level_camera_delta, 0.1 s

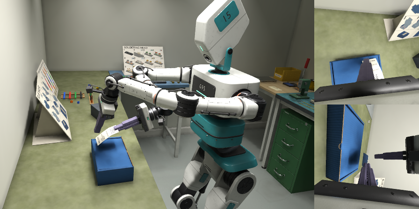R -151 586 1154, -89 33 -32, -32 -94 -11, 0. L -229 565 1093, -31 94 17, -29 -26 92, 0. Base. Camera 1564, 2 36 93, 100 -6 0

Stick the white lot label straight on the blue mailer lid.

R510501471501503500499 L500500500 B500500500
